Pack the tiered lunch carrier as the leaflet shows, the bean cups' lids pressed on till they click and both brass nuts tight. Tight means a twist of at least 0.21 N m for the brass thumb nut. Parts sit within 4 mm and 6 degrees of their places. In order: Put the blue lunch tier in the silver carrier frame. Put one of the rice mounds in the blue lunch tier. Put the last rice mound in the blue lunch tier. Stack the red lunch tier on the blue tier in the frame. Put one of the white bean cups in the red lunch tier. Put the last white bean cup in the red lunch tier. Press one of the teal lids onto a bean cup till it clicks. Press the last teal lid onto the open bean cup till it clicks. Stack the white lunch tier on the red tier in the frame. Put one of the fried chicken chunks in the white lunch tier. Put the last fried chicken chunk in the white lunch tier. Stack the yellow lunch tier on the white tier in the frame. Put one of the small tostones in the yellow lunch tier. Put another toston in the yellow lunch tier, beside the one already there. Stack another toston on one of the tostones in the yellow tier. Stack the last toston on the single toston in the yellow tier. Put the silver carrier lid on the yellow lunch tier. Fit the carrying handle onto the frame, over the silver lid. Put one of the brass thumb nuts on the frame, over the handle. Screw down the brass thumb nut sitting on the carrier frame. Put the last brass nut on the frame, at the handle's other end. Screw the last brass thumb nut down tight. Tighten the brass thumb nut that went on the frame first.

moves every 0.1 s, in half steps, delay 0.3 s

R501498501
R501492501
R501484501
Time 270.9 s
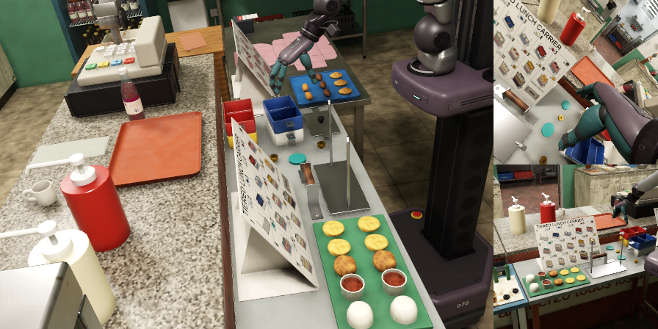C534 R519642557500600500404500473096t515488623i521606624m504606625r487607622l472604602e616541585

R501476501
R501470501
R503474503
hold
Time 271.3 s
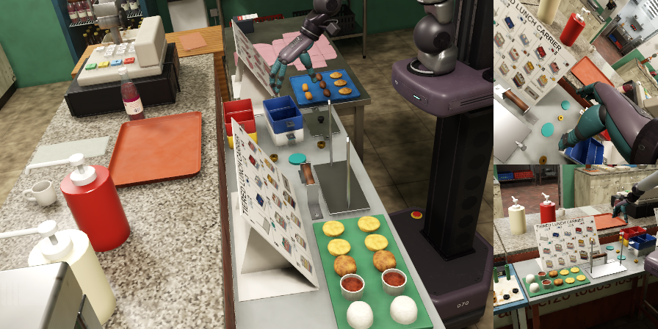C534 R519641557500600500404500473096t515488623i521606624m504606625r487607622l472604602e617541585

hold
hold
hold
hold
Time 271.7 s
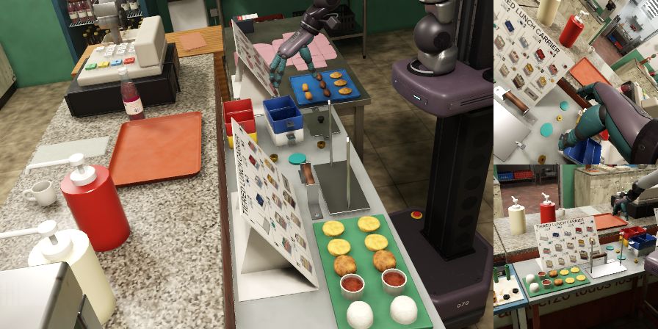C534 R519637557500600500404500473096t515488623i521606624m504606625r487607622l472604602e619541585

R501498501
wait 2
B499501498
R503498503 B496506488
B491516470
B486524454
B484528448
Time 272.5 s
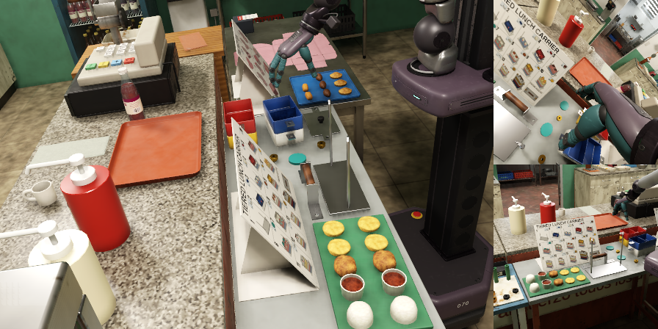C534 R519637557500600500404500473096t515488623i521606624m504606625r487607622l472604602e619541585

B485526452
R499500501 B489519464
B495509482
hold
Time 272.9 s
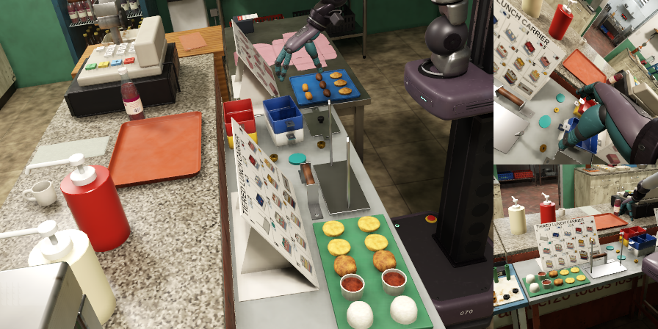C534 R525637565500600500401500487096t515488623i521606624m504606625r487607622l472604602e626541580

hold
hold
hold
hold
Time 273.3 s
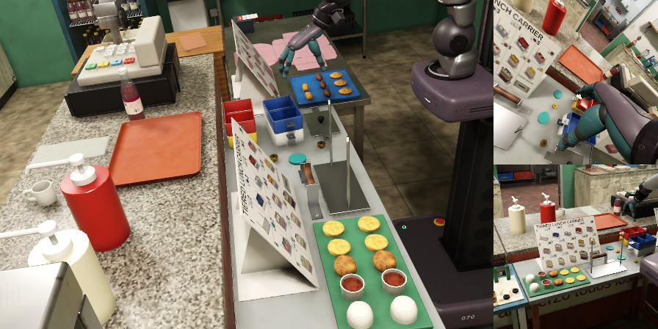C534 R526637568500600500400500491096t515488623i521606624m504606625r487607622l472604602e630541577

hold
hold
R501488501
R503478503
R500478508501492501500
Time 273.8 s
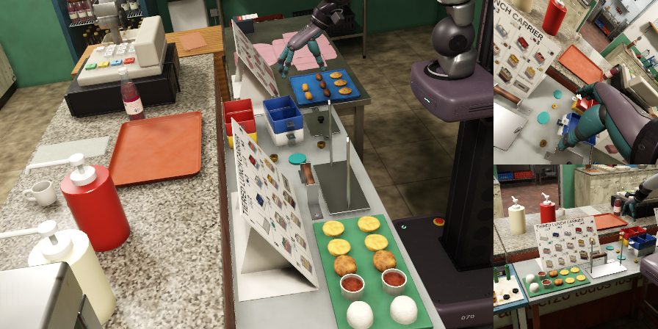C534 R526637568500600500400500491096t515488623i521606624m504606625r487607622l472604602e630541577

R496484517503484503500
R492494526505472506500
R490498533505464509500
R488500540507456510500
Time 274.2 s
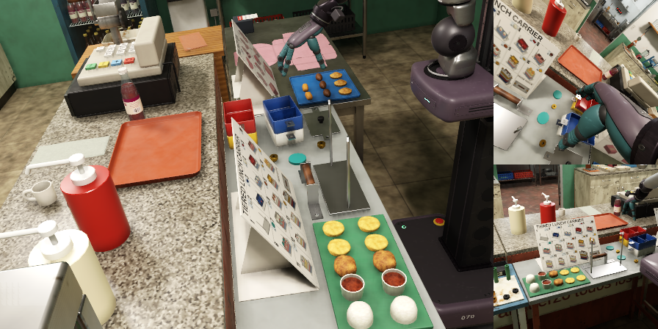C534 R526635568500600500400500491096t515488623i521606624m504606625r487607622l472604602e631541577

R486500542507454510500
R485500543507452510500
R485500543508452512500
R485502543508452512500
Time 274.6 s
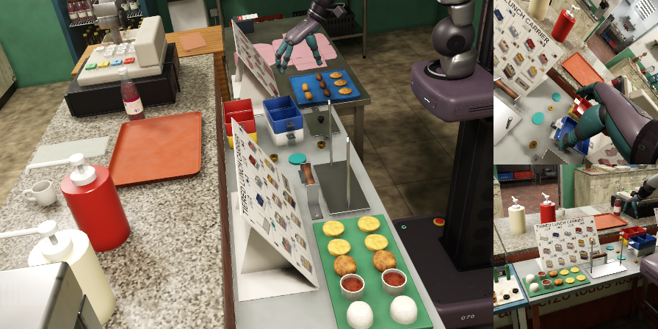C534 R525634573496600503404497473096t515488623i521606624m504606625r487607622l472604602e629541578

R486504545508452512500
R486506545508452512500
R486508545508452512500
R486510545508452512500
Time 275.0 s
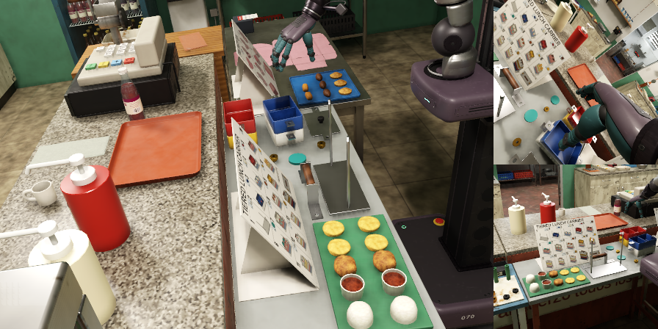C534 R522634579490599505414494449096t515488623i521606624m504606625r487607622l472604602e624541581

R486512545507452510500
R486516545507452510500
R486520545507452510500
R486524545507454510500
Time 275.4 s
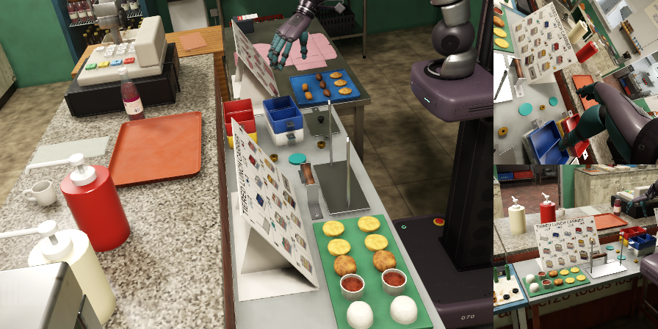C534 R519636586482598506432492428096t515488623i521606624m504606625r487607622l472604602e618543586

R486526545507454510500
R488530543507454510500
R486536545508452512500
R486544545508452512500
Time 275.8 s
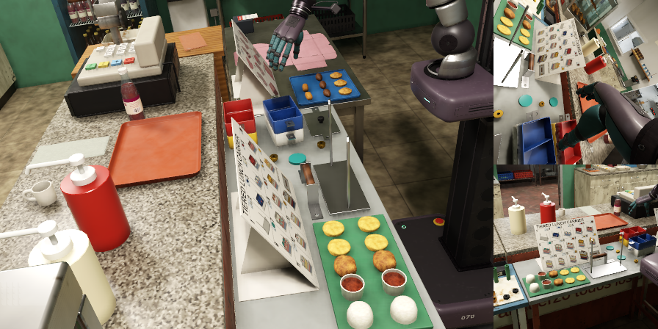C534 R516639593475597504454491412096t515488623i521606624m504606625r487607622l472604602e610546593

R486552545508452512500
R486566542507454510500
R488580543508454509500
R488600540508456509500
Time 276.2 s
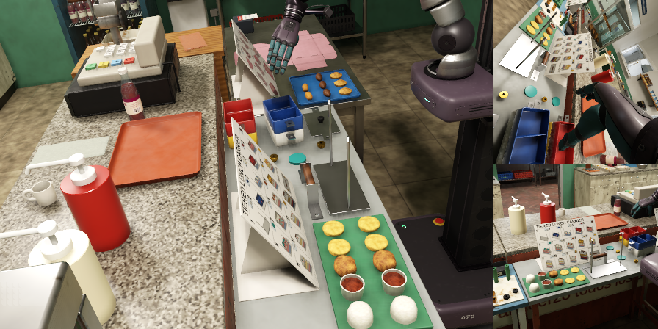C534 R513644600469595500479493402096t515488623i521606624m504606625r487607622l472604602e602551601

R490616536507462507500
R492622526504470507500
R495618518503480506500
R498596510
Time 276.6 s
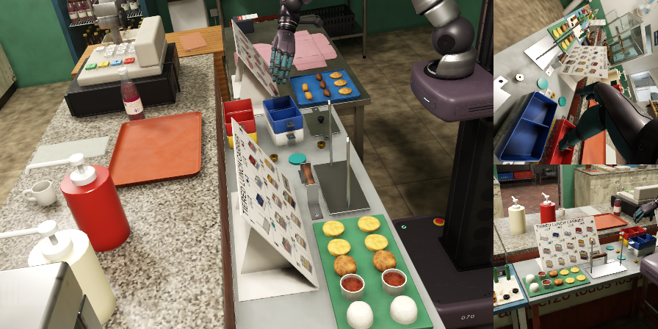C534 R510656607464593495505497400096t515488623i521606624m504606625r487607622l472604602e592560610

R501570504e471538515
R503542500501498501500
hold
hold
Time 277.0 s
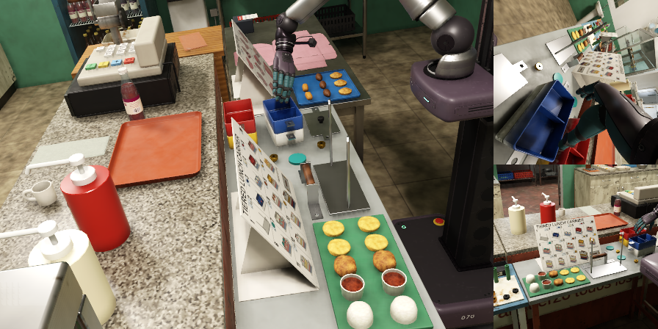C534 R509675611462592492519499402096t515488623i521606624m504606625r487607622l472604602e584571618

hold
hold
hold
hold
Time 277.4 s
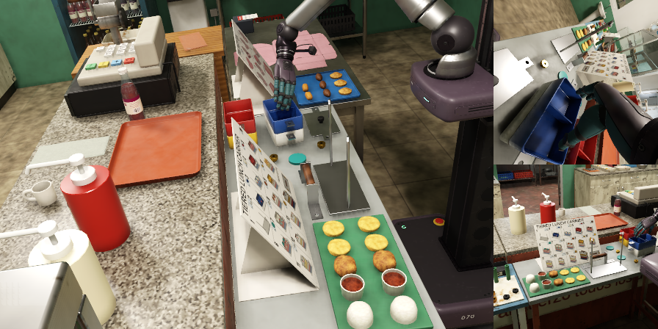C534 R509681611462592492520500402096t515488623i521606624m504606625r487607622l472604602e581574619

hold
R501498499
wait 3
Ri501500500r500492501l500499501
Ri502500500m501500500r500462496l502480507
Ri502500500m502500500r502437471l505448498
Rr502447450l507438471
Rr502475452l505460452
Rr501496474l502487464
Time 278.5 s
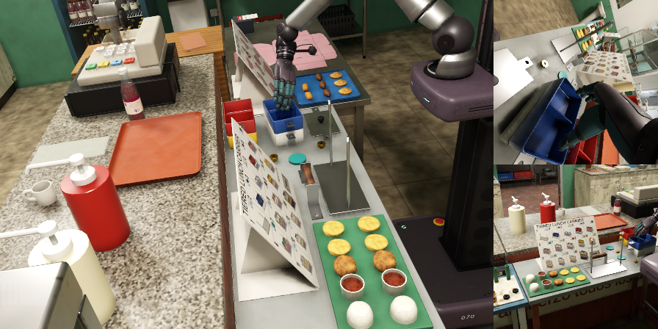C534 R509681611462592492520500402096t515488623i522605624m504606625r487592623l472599605e581574619

Rl500500483
Rr500500498
R501500499t500511501i500485501m500488500r500500498l500501497
R501504499t500512501
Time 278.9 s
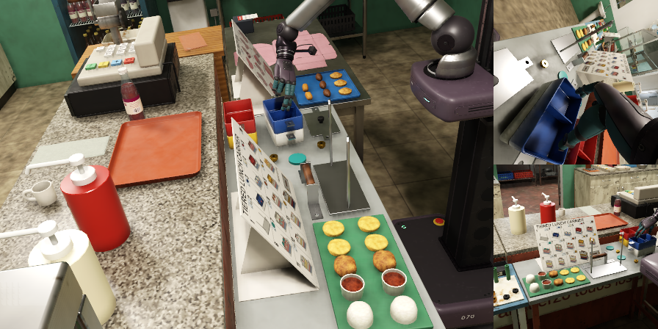C534 R509681611462592492520500402096t515488623i523606624m506606625r490540569l479538565e581574619

R501512499t500514501i501488500m500488500
R501522501t500512500i501489500m500488500
R500532503500498500500t500512500i500488500m500488500
R498538504t500512500i500488500m500488500
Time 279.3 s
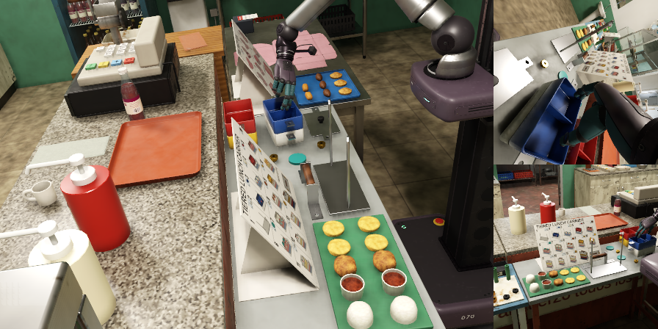C534 R509681611462592492520500402083t515497624i523593626m506597625r490540566l478539560e581574619

R499540501t500511500i500488500m500488500
R500534500t500510500i500488500m500488500
R501528499t500509500i500492500m501488500
R503522500t500510500i500494500m501495500
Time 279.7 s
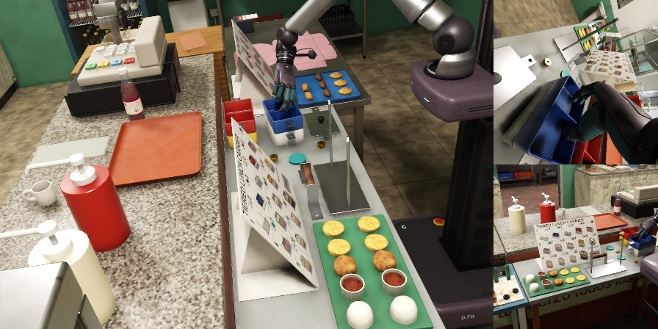C534 R508686611462592492520499402055t515511624i524579625m506582625r490540566l478539560e579577620

R503520500t500505500m500495500
R503516500t500504500m500497500
R501512499t500504500i500494500m500494500
Rt500505500m500494500
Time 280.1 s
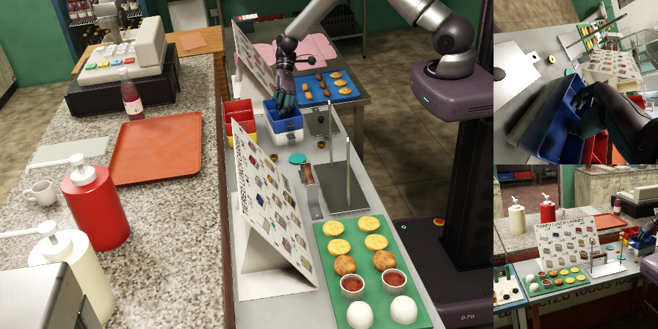C534 R508691611462592491521499402030t515523625i524567626m507569625r490540566l478539560e578580621

R503504497t500505500i500494500m500494500
R504502499t500505500i500494500m500494500
Rt500505500i500494500m500494500
Rt500505500i500493500m500494500
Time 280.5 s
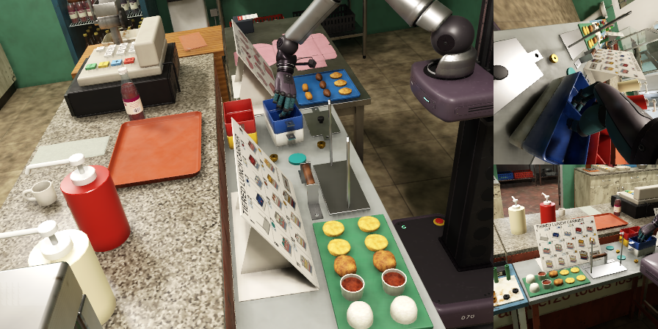C534 R508693611462592492521499402019t515529625i524562626m507563626r490540566l478539560e577582622

R501498499t500505500i500494500m500494500
R501498499t500505499i500498499m500495499
Rt500505500i499499499
Rt500507498i498493498m499496498
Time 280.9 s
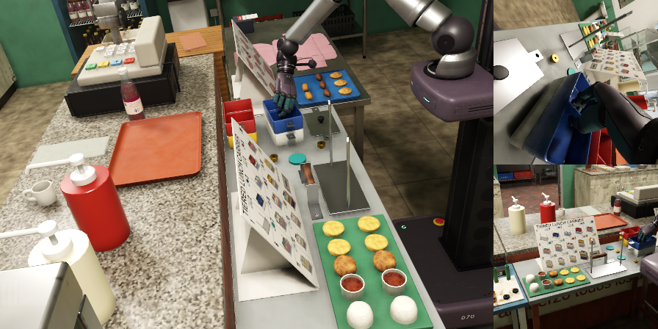C534 R508694611462592492521500402006t515535625i524555626m506556626r490540566l478539560e577582622

Rt502520492i497489496m499491495r500501498l501500498
Rt504532484i496483492m498485491r500500497
R503498500t504534481i495482491m498484490r500500497l501501497
Rt504534482i496480491m498484491r500500497
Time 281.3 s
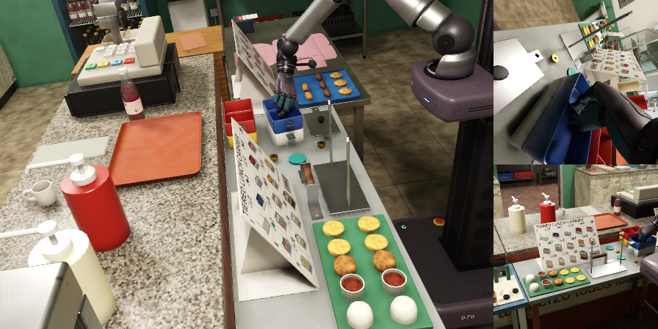C534 R508694611462592491521499402000t515537625i524551626m506552626r490540566l478539560e577582622

Rr500500497l501500498
Rt504533483r500500497l500500498
R501490499i495481491r500500497l500500498
R501478499
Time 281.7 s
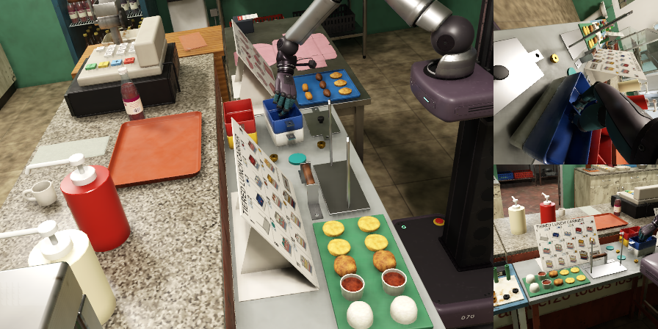C534 R508694611462592491521499402000t515539624i523551626m507551625r490540563l479540557e577582622

R501452499i495482492r500501497l500501498
R503422497
R506394492
R509374484i494484492r500501499l500501498e542426457
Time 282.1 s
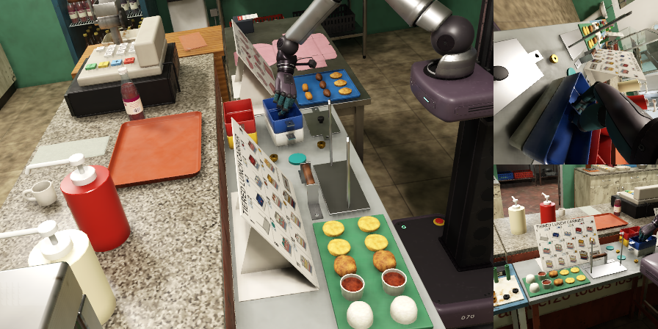C534 R508693611462592491521499402000t515539624i524550626m505551625r490540559l479540554e577581622

R513366472
R519364461500502500500
R522368450i494483492r499501499
R529374439499504499500
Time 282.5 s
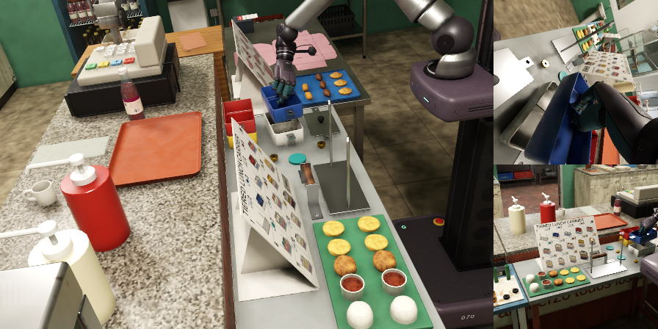C534 R509679610462592492520500402000t515539624i525550626m505551625r490541557l478541552e582572618

R532384425
R539394414497504500500
R542406403
R548416395497504500500
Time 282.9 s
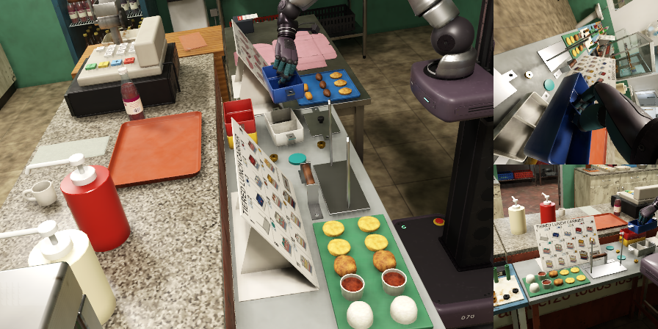C534 R512657603462592492519500402000t515539624i524551626m505551625r490542556l478542551e592560610

R551426389497504500500
R553438382496504498500
R553448380496504498500
R555458378496504498500
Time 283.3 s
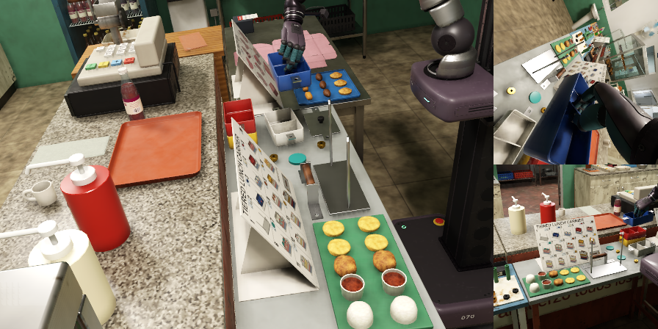C534 R518642589462592492517499402000t515539624i524551626m505551625r490542556l478542551e603550599

R556466374497504500500t503534482i494482491r500501500
R558472373497506500500
R558478373497506500500
R558484373496504498500i493484492
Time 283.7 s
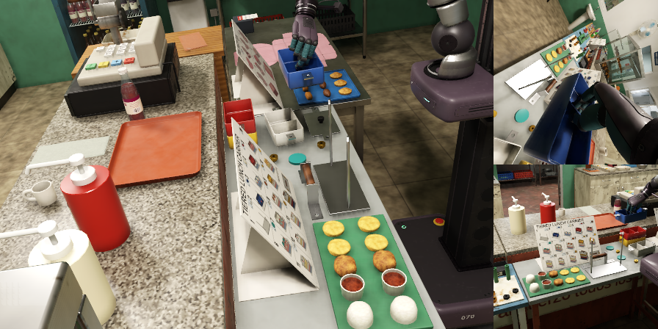C534 R526633569462592491515497401000t515539624i524551626m505551625r490542556l478542551e615544589

R558492373494504500500
R559502374494504500500
R554526384497504500500
R546558402497504500500
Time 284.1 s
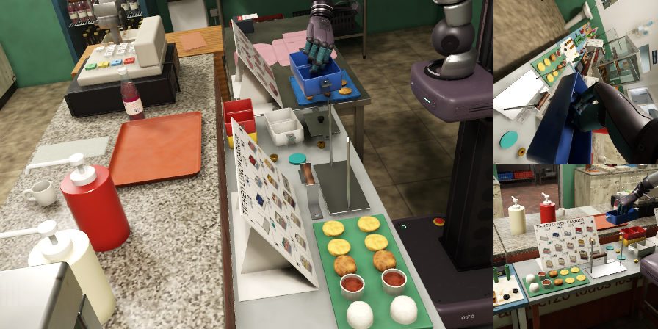C534 R535629549462592491512495401000t515539624i526549625m505551626r490543556l478542551e626541582

R533588430
R521606460m499483489
R511602485
R506582497
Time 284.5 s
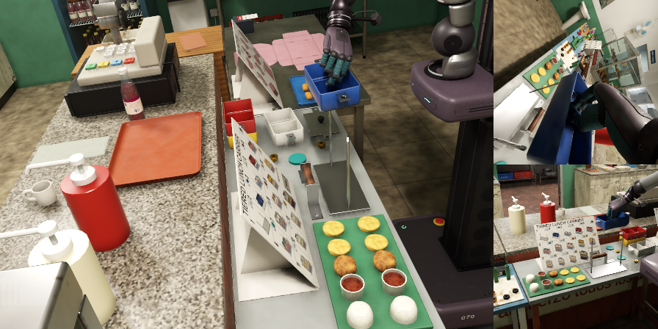C534 R543633529462592490510494401000t515539624i526549625m505551626r490543556l478542551e630541579

R504552502
R504526502
hold
hold
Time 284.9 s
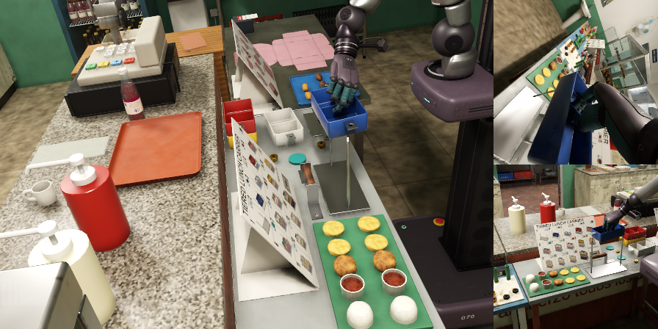C534 R545649524462592490509493401000t515539624i526549625m507552626r490543556l478542551e619542582

hold
R503498503
hold
R503498503499502501500t504534482i492483492
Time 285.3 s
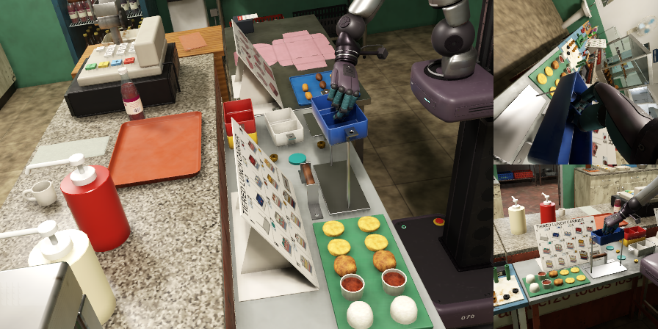C534 R545652524462592490509493401000t515539624i526549625m507552626r490543556l478542551e615543583

R503498503497506503500
R501498504496508504500
R503498506493508504500
R503498506493508504500
R504498504493508504500
R503498503494508505500
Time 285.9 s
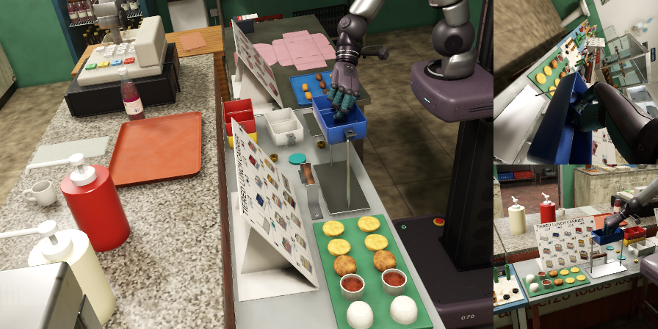C534 R545652524461592490507492401000t515539624i525550626m507551625r490543556l478542551e616543583

R503498503496506504500
R503498503497504503500
hold
hold
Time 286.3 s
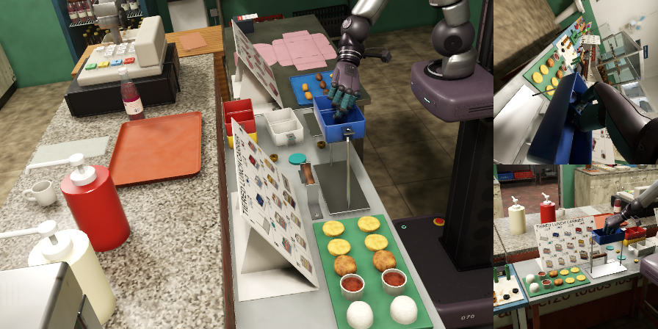C534 R545653524459590488502488401000t515539624i525550626m507551625r490543556l478542551e617543583

hold
hold
hold
hold
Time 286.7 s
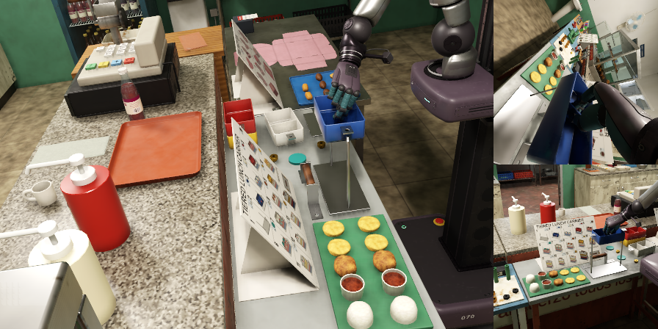C534 R545653524457590488501487401000t515539624i525550626m507551625r490543556l478542551e617543583

Rt505534482
R503498503
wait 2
R501504501500498500500
R501512501501496499500
R501520501
R501524501
R501524501
R503520500499498499500
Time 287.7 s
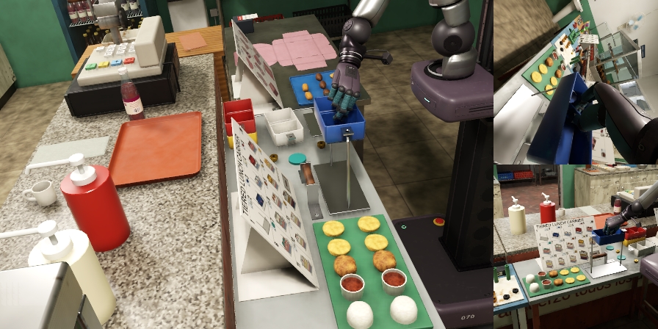C534 R545654524458590487502487401000t515539624i525550626m507551625r490543556l478542551e616543584

R504514502
hold
hold
hold
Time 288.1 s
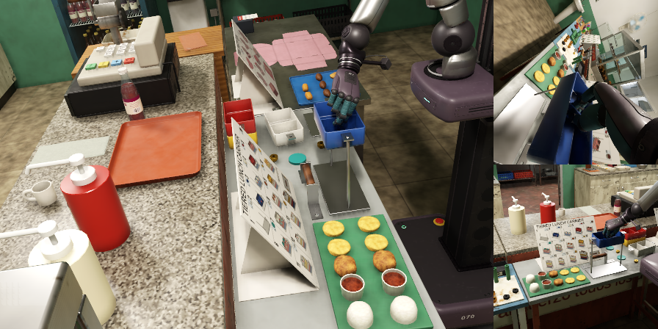C534 R545658524459590487503487401000t515539624i525550626m507551625r490543556l478542551e611544585

hold
Re498500507
Re493504522
Re488510540
Rt506535481i493482491e484514554
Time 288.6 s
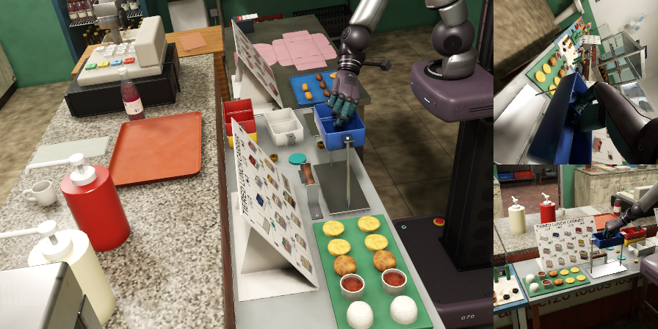C534 R546659524459590487503487401000t515539624i525550626m507551625r490543556l478542551e609545586

R501496501e483518561
Re481522566
Re482526567
Re481528566
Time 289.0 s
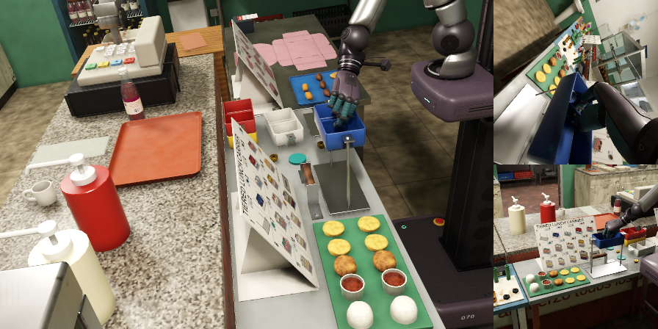C534 R546659524459590487503487401000t515539624i525549626m507551625r490543556l478542551e608546591

Re481530563
Re483528556
Re485528549
Re486526542
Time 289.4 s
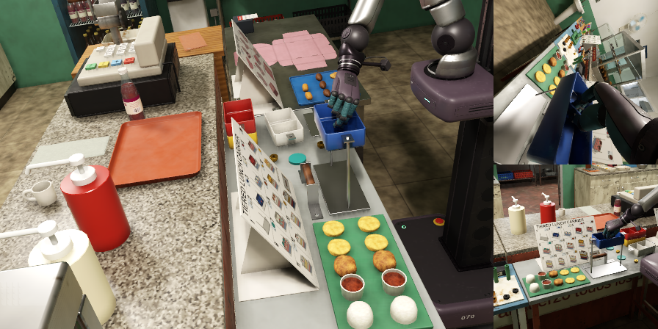C534 R546659524459590487503487401000t515539624i524550626m507551625r490543556l478542551e604550602

Re488522535
Re490520531
Re492518524
Re492516521
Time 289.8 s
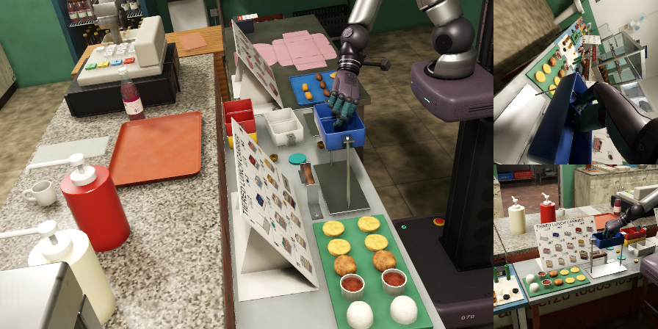C534 R545659524459590487503487401000t515539624i524550626m507551625r490543556l478542551e602554610

R503506500
R501520501
R501548501
R501576501
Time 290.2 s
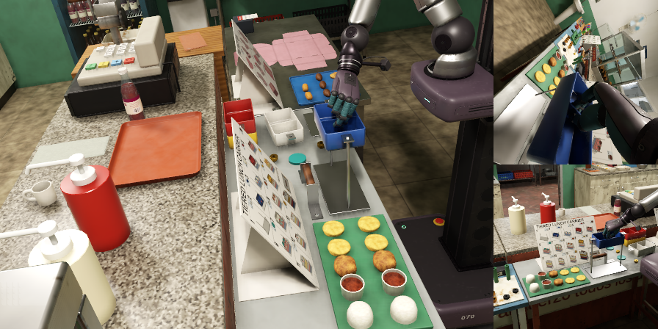C534 R545659524459590487503487401000t515539624i524550626m507551625r490543556l478542551e600558615

R503600500503500500500
R506614500
R506620500e408628532
R506622500
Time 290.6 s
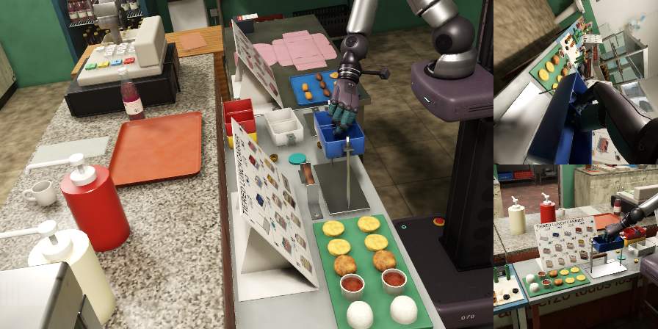C534 R545667524459590487503487401000t515539624i524550626m507551625r490543556l478542551e593564619

R504614499501502499500
R504602499
R506582500
R506564500
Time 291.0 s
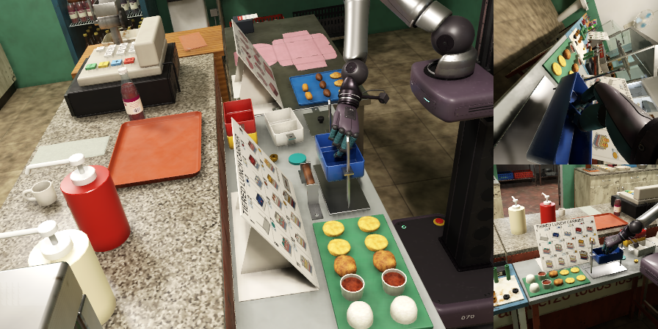C534 R545687524459590488503488401000t515539624i524550626m507551626r490543556l478542551e577585626

R506546500501500501500
R506534500
R504520502
R504510502
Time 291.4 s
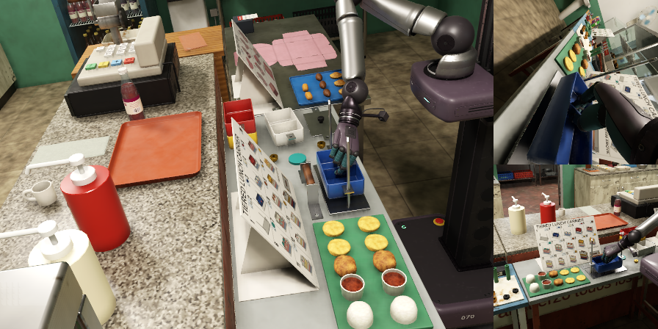C534 R546700524460591489502488401000t515539624i524550625m507552626r490543556l478542551e570601628

hold
hold
R503498500t506530486i495485493m498484490
R503496500t502513496i498494498m499493497
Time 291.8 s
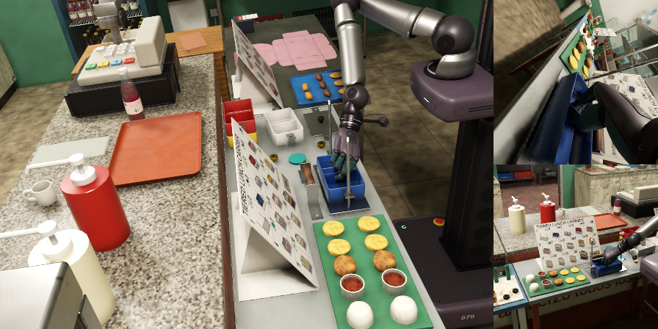C534 R546704524459590489502489401000t515539624i524550625m507552625r490543556l478542551e568606628

R503484500t500499500i501500500m500501500
R503466500t500497500i502505501m500503500e510466496
R503434500t500496499i501506500m500504499e523428493
R503406500t500489499i500514499m500514499r500498503l500499503e536392484
R501380499i500514499m500512500r500497504e555360472
R503368495t500495500i499510499m500508500r500498507l501498506
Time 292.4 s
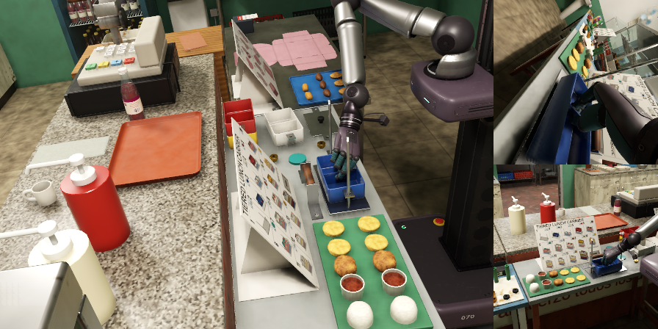C534 R546702524459591489502489401001t515536625i524551626m506553626r490543556l478542551e569604628

R503360492499502499500l501499503
R505358488r500500504l500500503
R504358483500504497500l500500502
R506360476500504497500r500500502
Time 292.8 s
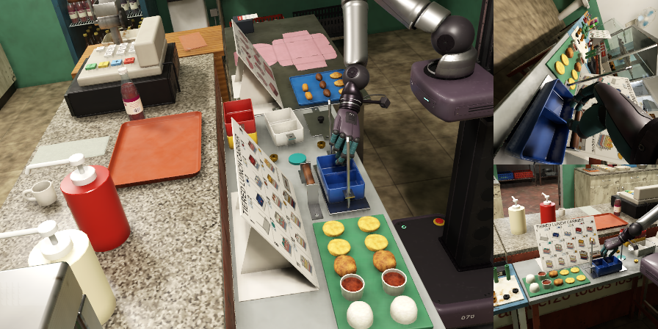C534 R546685524459590489502489401024t515526624i524565625m506566625r490540561l478540555e577585625

R506362465500508497500
R508366452499510496500l501500501e639396386
R512386430499514493500
R515408409499518493500
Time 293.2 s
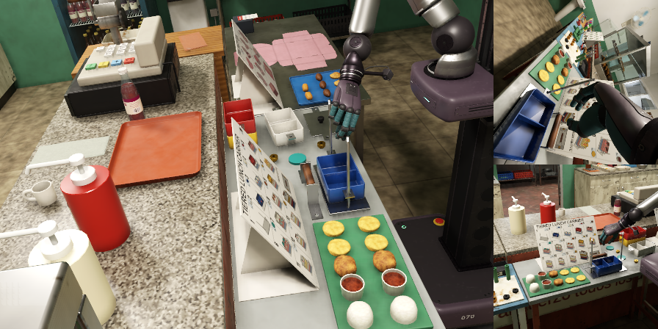C534 R546662522460591490500489401023t515528624i523566625m506566625r490540565l478540558e595560614

R517440402499520493500l500499501
R513468407499520493500e523482415
R513486416499518493500e499494433
R511494420497518494500t500487500i500513500m500513500e490498439
